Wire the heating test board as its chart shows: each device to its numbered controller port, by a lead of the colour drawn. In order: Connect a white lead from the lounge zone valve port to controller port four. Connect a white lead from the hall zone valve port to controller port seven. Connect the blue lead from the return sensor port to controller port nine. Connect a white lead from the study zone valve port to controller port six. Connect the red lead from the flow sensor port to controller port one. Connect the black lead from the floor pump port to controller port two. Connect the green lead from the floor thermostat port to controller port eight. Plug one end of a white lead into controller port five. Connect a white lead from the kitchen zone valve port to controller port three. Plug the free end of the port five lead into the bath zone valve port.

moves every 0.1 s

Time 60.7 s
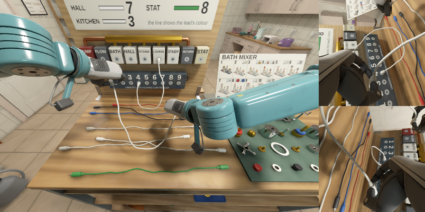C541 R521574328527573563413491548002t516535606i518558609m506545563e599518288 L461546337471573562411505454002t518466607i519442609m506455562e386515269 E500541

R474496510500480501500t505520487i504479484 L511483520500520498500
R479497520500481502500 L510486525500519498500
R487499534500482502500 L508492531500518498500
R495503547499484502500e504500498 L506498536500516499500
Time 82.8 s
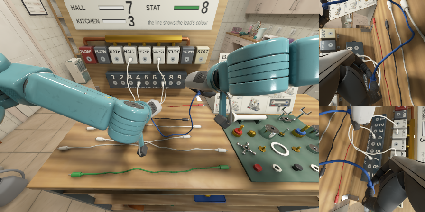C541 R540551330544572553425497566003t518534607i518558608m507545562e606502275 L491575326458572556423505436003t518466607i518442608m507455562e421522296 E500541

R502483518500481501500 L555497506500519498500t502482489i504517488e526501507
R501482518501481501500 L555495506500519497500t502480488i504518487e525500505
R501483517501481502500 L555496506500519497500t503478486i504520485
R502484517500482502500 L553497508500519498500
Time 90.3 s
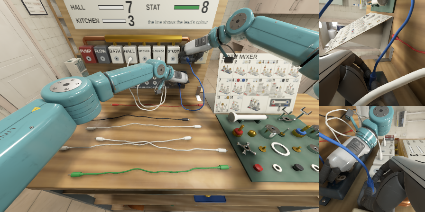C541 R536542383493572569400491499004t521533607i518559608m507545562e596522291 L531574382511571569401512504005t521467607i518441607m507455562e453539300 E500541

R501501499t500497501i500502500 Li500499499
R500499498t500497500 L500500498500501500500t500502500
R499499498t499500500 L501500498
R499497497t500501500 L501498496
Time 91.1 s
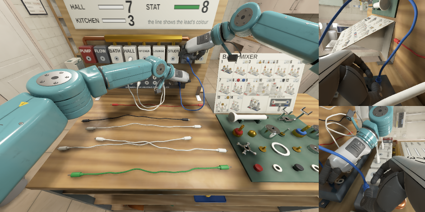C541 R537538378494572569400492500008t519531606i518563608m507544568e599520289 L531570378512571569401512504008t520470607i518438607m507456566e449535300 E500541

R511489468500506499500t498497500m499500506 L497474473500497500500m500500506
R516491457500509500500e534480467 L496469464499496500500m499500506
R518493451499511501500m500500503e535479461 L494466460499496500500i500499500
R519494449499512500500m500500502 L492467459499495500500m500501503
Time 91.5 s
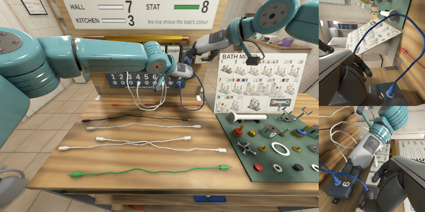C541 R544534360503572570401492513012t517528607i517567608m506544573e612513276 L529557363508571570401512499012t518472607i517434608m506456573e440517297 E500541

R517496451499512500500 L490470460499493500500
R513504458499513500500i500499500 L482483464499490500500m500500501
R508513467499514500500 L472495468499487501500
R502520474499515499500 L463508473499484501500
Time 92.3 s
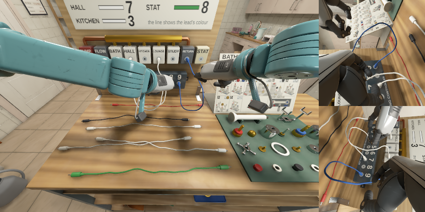C541 R549548335534571562416493553012t517528607i517566608m506543574e621509264 L500559338478571567410511458012t518472607i518434608m506456574e420507289 E500541

R498526481499517500500 L455521477499479501500e486500495
R498527481499517499500 L455522477499479501500
R499527482500517499500 L454521477499480502500
R499527485500517499500 L452521480498480502500
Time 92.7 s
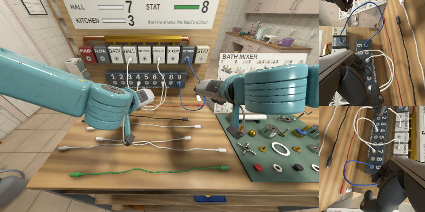C541 R550559327548571552431494572012t517528607i517566608m506543574e614508271 L481567328460571558425510435012t518472607i518434608m506456574e414508287 E500541

R498527488499517499500e472495525 L452521485498479502500e488506498
R498527494499517500500 L450522492499479501500e486510497
R499527498499516500500 L449521497499480501500e482512495
R499527500499516499500 L448521501499480502500e479513494
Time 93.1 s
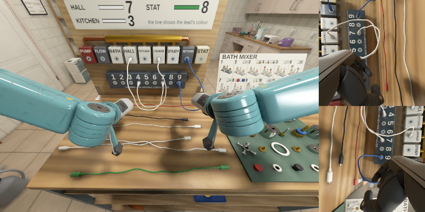C541 R549570324559571538450495586012t517528607i517566608m506543574e603508281 L459575325445571543446509416012t518472607i518434608m506456574e406512285 E500541

R499527501500516499500 L447521502499481502500e479515492
R499527502500516499500 L447521502499481501500e478516490
R498527502500516499500 L448520502499481501500e477514489
R499528502499516499500 L449521502498481501500
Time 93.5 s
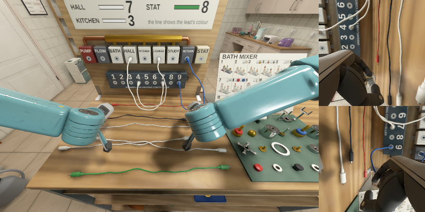C541 R549580324566571525469496595012t517528607i517566608m506543574e591513291 L440583325436571528467508406012t518472607i518434608m506456574e397518281 E500541

R499527504499516500500 L452519503499481501500
R499524507499516500500 L462518503499481501500e493511497
R499520510499515500500 L473516504500483501500e500508503
R500514512500511500500 L486512504500487500500e507505507
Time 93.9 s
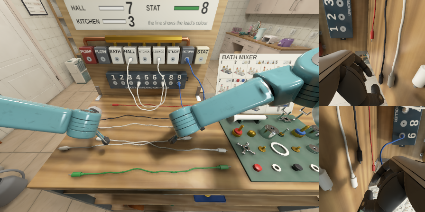C541 R549591327570571506494497600012t517528607i517566608m506543574e582522296 L422591326430571507496506400012t518472607i518434608m506456574e392523279 E500541

R501510510500507500500 L495509503499491500500e508504508
Le505503505
R500501501 L501501500500499500500
R499500500500500500500
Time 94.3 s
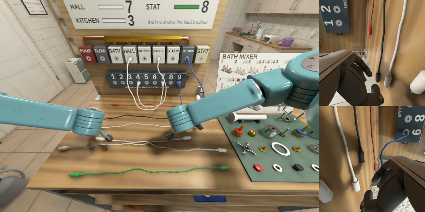C541 R549592328571571504498497600012t517528607i517566608m506543574e580524297 L422592326430571503502506400012t518472607i518434608m506456574e394525281 E500541

hold
R500500500
R500503500 L501503499
R500508500500501500500 L501508499
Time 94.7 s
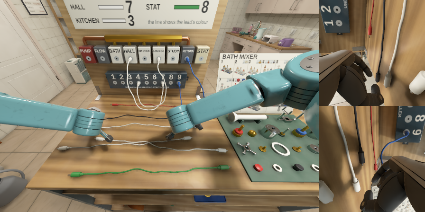C541 R549593329571571503498497600012t517528607i517566608m506543574e580524297 L422593326430571503501506400012t518472607i518434608m506456574e394525281 E500541

R499514500500503500500 L501514498500499501500
R498520500500503500500 L501519498
R498520500500502500500 L501519498
R499515500500501500500 L500515499
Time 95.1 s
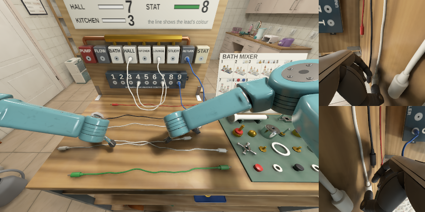C541 R549600328571570501502497600012t517528607i517566608m506543574e577530299 L422600325429570502503506400012t518472607i518434608m506456574e396529283 E500541

R500509500t500505500i500495500 L500509499t500495499i501505500
L500505500
R500503500 Li500505500
Ri501495500 Li500505500
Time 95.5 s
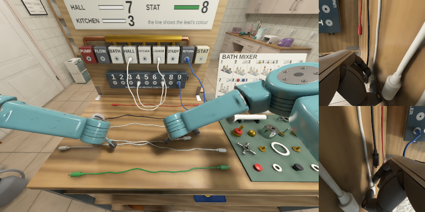C541 R548602329571570501502497600006t516532606i518563608m506543574e577531299 L422602326429570503502506400006t516468606i518438608m506456574e396531284 E500541

Ri501495500 L500503500500500500500i500505500
Rt502502500 Lt501498501
Rt501503500i500495500 Lt501497501i501505500
Rt501503500i500495500 L499502499t501501501i500503500
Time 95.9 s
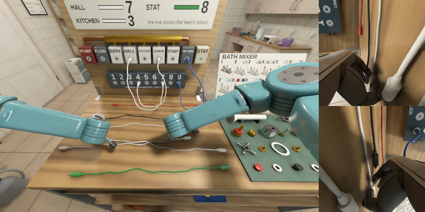C541 R548601329571571501502496600003t516534607i518560608m506543574e577531299 L423601326429570503502507400003t516467606i518441609m506456574e396531284 E500541

R501500500t501500499i500498499 L499499499t502499499i501503498
R501495499t502503497i501496497m500500498 L499494499t501495497i501506496m500500497e499493498
R501489499t502506496i502493495m500500497 L500488500t502492496i502508495e498490497
R500483500t501505497i501495497m500500497 L500484500t501495498i501505498m500500497e497489496
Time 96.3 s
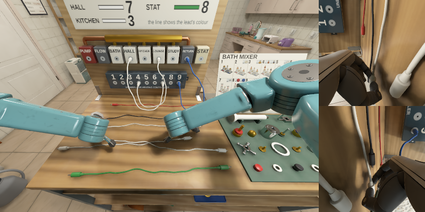C541 R549598328571571501502497600002t518534606i519559607m506543572e577530299 L422598325429570503502506400002t518467606i519442607m506456571e396528284 E500541

R500487500t500503499i500496499m500500497 L500488500t500498499i500503499m500500497
R500494500m500500497 L500493500m500500497
Rm500500497 Lm500500497
Rt500504498m500500497 Lm500500497
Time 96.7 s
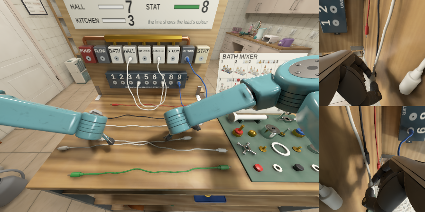C541 R549596328571571501502497600002t518534606i518558608m506544568e578527298 L422595325429570502502506400003t518467606i518442608m506456568e395526283 E500541

hold
Rm500500497 Lm500500497
R500500499t500505498i501495498e497497500 Lt500497498i501504498
R500499493t501508496i502492496m500501498e496490499 L500500495t500493496i501507496m500499498
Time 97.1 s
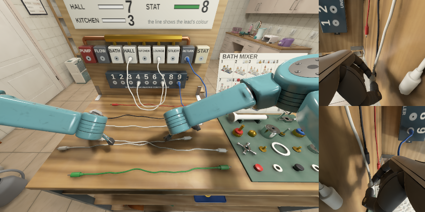C541 R549596328571570501502497600002t518534606i518558608m506544566e578527298 L422595325429570502502506400003t518467606i518442608m506456565e395526283 E500541

R499498485t501510495i502490495m500501498e493484498 L500499490t501491495i502508495
R498494476500499500500e491479497 L503496484500502498500t501490495i502510495m500499499
R498490472500496500500m500501498e494479496 L507494482499504497500
R496483479500493500500t501512495i502489494e498478494 L513491488498507494500m500500499
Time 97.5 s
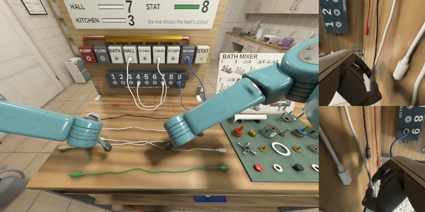C541 R548593318571571504498497600003t518534606i519558608m506545563e575519297 L425594319431573505498505400003t518466606i519442608m506455564e394526281 E500541

R494477491500490501500t502514493i503487492 L520488496497511492500
R492473499500488501500 L523486500496513490500
R491473503500486500500t501511494i502490494 L525487502495514489500
R491472505500486500500 L525486505495515489500
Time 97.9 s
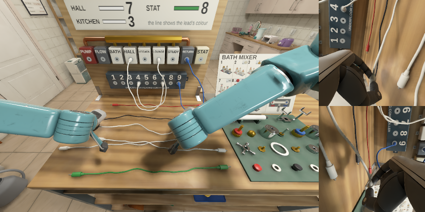C541 R544582319568571517480496598003t518534607i518558608m506545563e578511294 L435590320444582512480501402003t518466606i518442608m506455563e390523277 E500541

R491472504500486501500 L525486504494515489500t501489494i502511494
R491472503500486501500 L525486504494515490500t501486493i503513493
R491472504501486500500 L526487504494515490500t501484491i503515491
R491472504501486500500e516483485 L526486505493515490500t502482490i503517490
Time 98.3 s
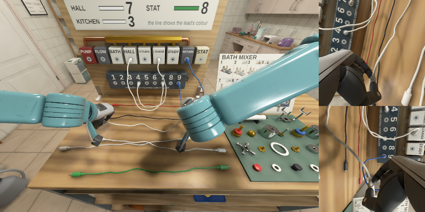C541 R540571321563571531460496592003t518534607i518558608m506545563e584504289 L446584321459590515459497409002t517466606i519442608m506455563e387521273 E500541

R491472504500486501500 L525486504492516491500t503481488i503518487e499493495
R491472504500486501500e520492486 L526486504493516492500t503479486i504520485e501492498
R491473506500486501500t501512494i502489494e521497488 L527487505494516493500e504493502
R490476510500484501500t502514492i503487492 L530490505496516495500t503480488i504519487e507495507
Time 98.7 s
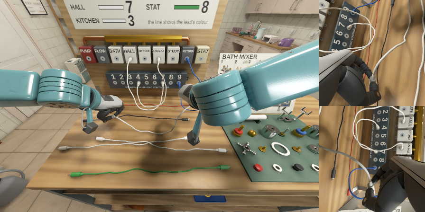C541 R536559323554572543442495581003t518534607i518558608m506545563e592499282 L458578323472595514439494421002t516466606i519442609m506455563e388517272 E500541

R489478513500483501500t502516491i503485491 L532493506499517497500t503482489i503517488m500500499e512494511
R489480515500482501500t502518489i504483489 L534495506502518499500t503484491i503515490
R489481518500481501500t502520488i504482488 L535496506504518500500t502488493i502512492m500499499
R489482519500480501500t502522486i504480486 L536496506505518500500i502512493
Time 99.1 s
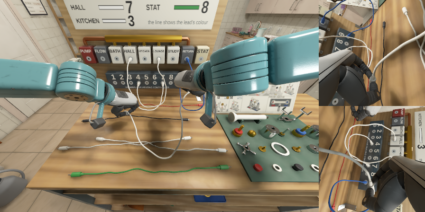C541 R531550331541573555423495564003t518534607i518558608m506545563e600500278 L472576326478595523421496439003t517466607i518442609m506455562e394515278 E500541

R488482519500480501500 L536496506505518499500t502490494i502510494
R488482518500481501500t503522486 L536496506505518499500
R488482519500481501500 L535496507506518498500t502489494i501511493
R489485521500481501500 L531497513507517498500t502487493i503513492e516501511
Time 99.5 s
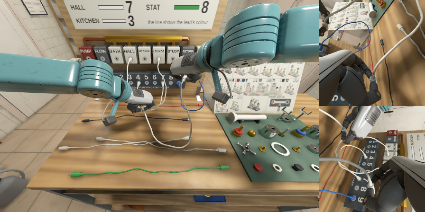C541 R525543339523573564408494540003t517534607i519558608m506545563e604503277 L487574329487593535408502462003t517466606i518442609m506454562e402516284 E500541

R491489524500482501500e503505501 L525498521508516498500t502485491i503515490
R493494530500483501500 L517500534510515498500t503483490i504517489
R494498534500485501500 L511501544512514497500t503481488i504519487m500501501
R495502537500486501500 L506503551513513495500t503479486i504520485
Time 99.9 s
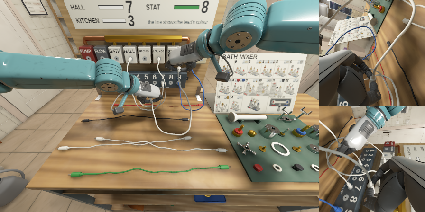C541 R522541350509574567402493520003t517534607i519558608m506545563e604506279 L494574342497588548402507480003t517466606i518442609m506454562e407518288 E500541

R496503538500486501500 L504503553513512495500e508516509
R497503537501487501500 L503503552513511495500e510519510
R497502536501489500500 L503502549512510495500e511527511
R498502534500492500500 L501503543509507495500e511533511
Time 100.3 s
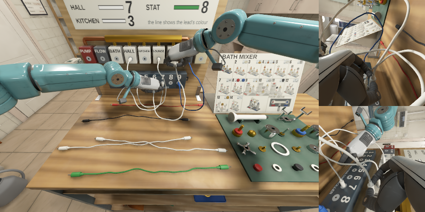C541 R520542365496574567400492503003t517534607i519558608m506545563e598515287 L497575363512578562401516498002t517466606i519442609m506455563e411527293 E500541

R498501531500495500500 L500501536507504496500
R500501522 L500501525505502498500
R500500514 L500500515504500499500
L500500507
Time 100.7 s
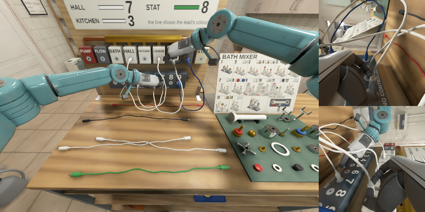C541 R519542375493574567400492498003t517534607i519558608m506545563e592520292 L497575375517572567402520503002t517466606i519442609m506455563e415537295 E500541

R500499502t503518489i504483489 Lt503482489i504517488m500499499
Rt502514492i502486492m500500498 L500500500t502486492i502514491m500499498
Rt501510494i502490494 Lt502490495i502510494
Rm500500499
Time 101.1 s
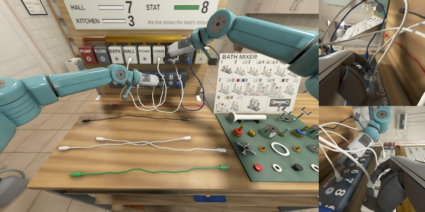C541 R519542376493574567400492498002t517534606i520558609m506545561e591520292 L497575376517572567402520503002t517465606i521442609m506454561e415537296 E500541

Rm500500501 Lm500500501
hold
hold
hold
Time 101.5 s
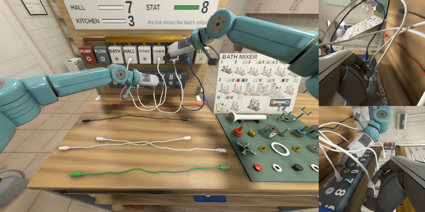C541 R519542376493574567400492498003t517534606i518558608m506545562e591520292 L497575376517572567402520503003t517466607i518442609m506454562e415537296 E500541

R500500501501500500500 L500499501
R500500503 L500499503
R500500505 L500499504
R499500506501500500500 L500499506
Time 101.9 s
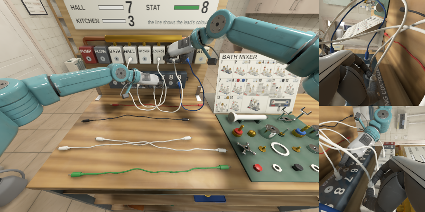C541 R519542377493573568400492498003t517534606i518558608m506545562e591520293 L497574377517572567402520503003t517466607i518442609m506454562e416538296 E500541

R499500505 L500500506500499500500
R500500505 L500501505
R501500505 L500500505
R500500505 L500500504
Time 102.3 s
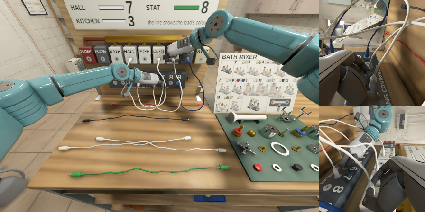C541 R519542379493573568400492498003t517534606i518558608m506545562e589521294 L497574379516572567402520502003t517466607i518442608m506454562e418539297 E500541

R500500505t502512494i502489493 L499500505
R501501505t502514493i503487492 Lt501488493i502512493
R501501504t501516492i503485491 Lt502485492i503514492
Rt502518490i504483490 Lt501483490i503516490
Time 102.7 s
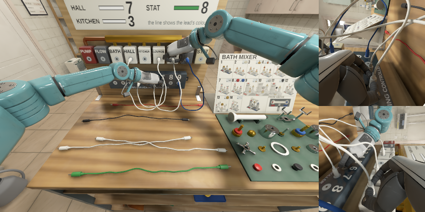C541 R519542380493573568400492498003t518534606i519558608m506545562e588521294 L498574380516572567402520502003t518466607i518442608m506454562e418539297 E500541

Rt502520488i504482488 Lt502481488i504517488
Rt502522486i504480486 Lt502479487i504519487
Lt502479486i504520486
hold
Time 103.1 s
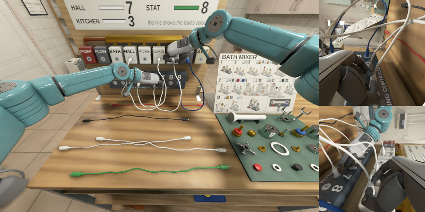C541 R519542380493573568400492498003t519534607i519558608m506545562e588521294 L498574380516572567402520502003t518466606i519442608m506454562e418539297 E500541

hold
hold
hold
R501501503 L499500504
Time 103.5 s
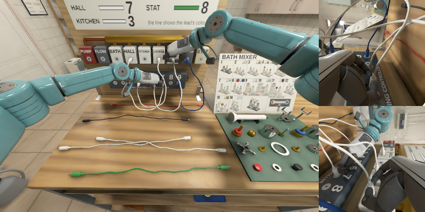C541 R519542380493573568400492498003t519534607i519558608m506545562e588521294 L498574380516572567402520502003t518466606i518442608m506454562e418539297 E500541

R501500504
R501501506 L499501506
R502502507 L498501508
R502502507
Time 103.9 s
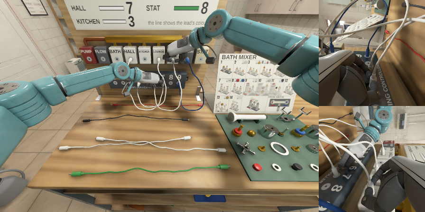C541 R519542381492573568400492498003t519534607i519558608m506545562e587521295 L498574381517572567402520503003t519466606i518442608m506454562e419540298 E500541

hold
hold
R503502507 L498502507
R503502508 L498503508
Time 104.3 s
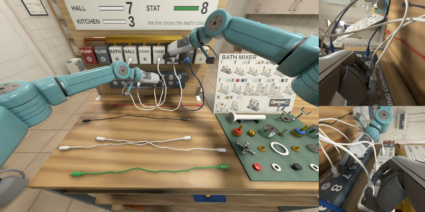C541 R519542381492573568400492498003t520534607i519558608m506545562e587522295 L498574381517572567402520503003t519466606i518442608m506454562e419540298 E500541

R503502511 L497503511
R504503513 L497503513
hold
hold
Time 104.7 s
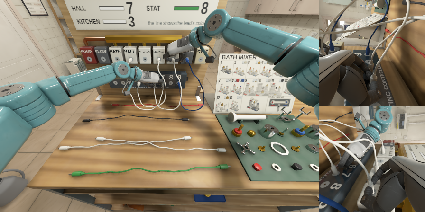C541 R519542382492573568400492497003t521534606i519558607m506545562e586522296 L498574382517572567402520503003t520466606i518442608m506454562e421541298 E500541

R503503508
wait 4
Rt499522486
hold
Rt499520488i503482489 Lt501481489i504518488
Rt499510495i501491496 Lt500491495i502509495
Rt500499500i500499500 Lt500501500i500501500
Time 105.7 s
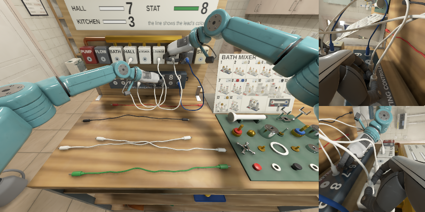C541 R519542382492573568400492497003t521534606i519558607m506545562e586522296 L498574382517572567402520503003t520466606i519442608m506454562e421541298 E500541

R503503507i500501500 L498502506i500499500
R502502504t500498500i500502500 Lt499502500i499498500
R501501500t500497500 L499501500500500500500t500503501i500498500
R500500498i500501500 L500500498t500502500
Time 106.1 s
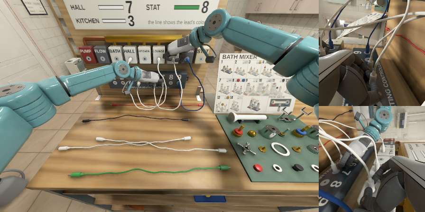C541 R520542383493573568400492498006t521532606i519560608m506545562e585522295 L497574383516572568402520502006t520468606i518439608m506454562e421541298 E500541

R499500498t500499500 L500500497500501500500i500499500
R499499498 L501499497
R499498497500499500500t500501500i500501499m500500501 L501498496
R499497496t498501500i499501500m500499505 L500496496t499499500i500499500m500501505
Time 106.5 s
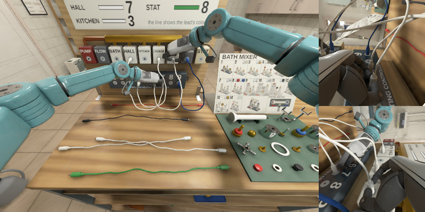C541 R519542382493573568400492498007t521531606i519561608m506545562e586522295 L498574382517572567402520503007t520469606i518439608m506454562e420541297 E500541

R500494493500500500500m500499506 L500493494m500502507
R501491489t497499500i499502500m500500506e509489494 L500488490t498500500i500498499m500500507e492485497
R505489480500503500500t498496500i499504500m500500506 L499482483500499500500t498504500i499496499m500500506
R510488470500506500500m500500503 L497475475500498500500m500501505
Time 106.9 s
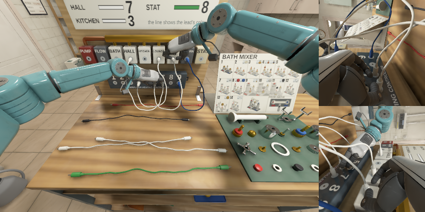C541 R520538377494573568400492499008t518530606i518563608m506545569e590518292 L497569377516572568402520502008t518469606i518436607m506455570e416535296 E500541

R514490459500509500500i500503500m500500502 L496470466500497500500m500501504
R518492451500510500500i500501500m500500502 L494466461500496500500m500500502
R520494448499511500500e535477465 L493466458499495500500m500500501e481454475
R520496449498512500500m500499503e529479465 L492469458499494500500e481462476
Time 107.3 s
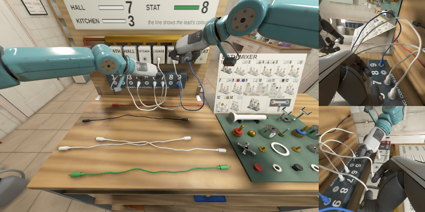C541 R527535358503572569401492513012t517528606i518566608m506544572e605509280 L495556362513571569402520497012t517472606i517434607m506456574e407517288 E500541

R519502454496513500500e523485470 L488482460499491501500e480478478
R519509459493513501500e519493476 L482498464499487502500
R519516465490514501500e515496481 L477512467499484502500
R520521469488515502500 L473520469499481502500
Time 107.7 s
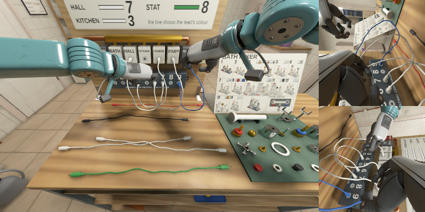C541 R536538340515577561406493532012t517528606i518566608m506543574e614505269 L487553346499572569403518481012t517472606i517434607m506457574e398513280 E500541

R520523470487515502500 L471524470500480502500
R520524471487514503500 L471526470500480503500
R520524471488514504500 L471526470499480503500
R520524471488515504500 L471527471498480503500
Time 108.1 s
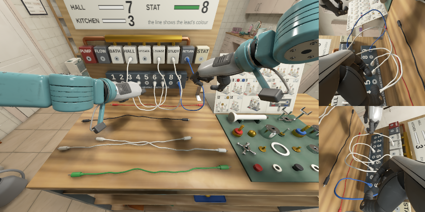C541 R545548327522587543415496552012t517528606i518566608m506543574e620507263 L474563334478571566412515454012t517472606i517434607m506457574e393519278 E500541

R519526476488515505500 L471527480498480503500
R518529483488515506500 L471527492498480503500e504506506
R518533491489514507500 L470527502498481503500
R518535498490514507500e509515495 L469525506498482503500
